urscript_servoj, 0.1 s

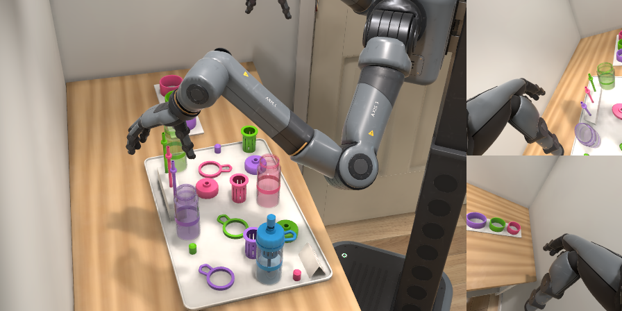R joints 10 31 -21 139 14 -102 39, 477 -186 242, 0 0 -100, 100 -1 0, 96, tips 17 -13 122, 29 106 124, 6 107 125, -18 107 121. L joints -4 47 34 116 56 -92 -2, 457 529 281, 0 0 -100, -100 0 0, 96, tips 17 13 122, 29 -106 123, 6 -107 125, -18 -107 121. Torso joints 771. Camera -92 1511 1183, 29 -71 -64, -93 -37 0
servoj([0.1741, 0.5438, -0.3589, 2.4263, 0.2506, -1.7764, 0.6872]) # right
rq_move(0) # right
set_thumb([0.017, -0.013, 0.122]) # right
set_index([0.029, 0.106, 0.124]) # right
set_middle([0.006, 0.107, 0.125]) # right
set_ring([-0.018, 0.107, 0.121]) # right
servoj([-0.0619, 0.8188, 0.5979, 2.0218, 0.9802, -1.5996, -0.0420]) # left
rq_move(0) # left
set_thumb([0.017, 0.013, 0.122]) # left
set_index([0.029, -0.106, 0.123]) # left
set_middle([0.006, -0.107, 0.125]) # left
set_ring([-0.018, -0.107, 0.121]) # left
set_torso([0.771])

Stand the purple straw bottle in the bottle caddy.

servoj([0.1758, 0.5436, -0.3555, 2.4254, 0.2586, -1.7741, 0.6803]) # right
servoj([-0.0649, 0.8175, 0.6037, 2.0230, 0.9830, -1.6001, -0.0448]) # left
